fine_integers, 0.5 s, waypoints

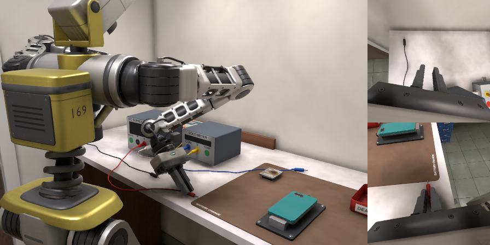R 173 -233 16, -22 -67 -71, -97 24 8, 11. L 451 233 159, 28 41 -87, 83 -57 0, 21. Base. Camera -564 -571 435, 87 41 -26, 43 -90 0
17275,-23348,1633,15263,-18875,5371,1055,45058,23292,15906,-24957,-13145,-6652,2056,0,0,0

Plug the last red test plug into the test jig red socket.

17940,-22537,5235,15372,-18459,4719,0,45029,23267,15947,-24957,-13145,-6657,2056,-13,-5,-3
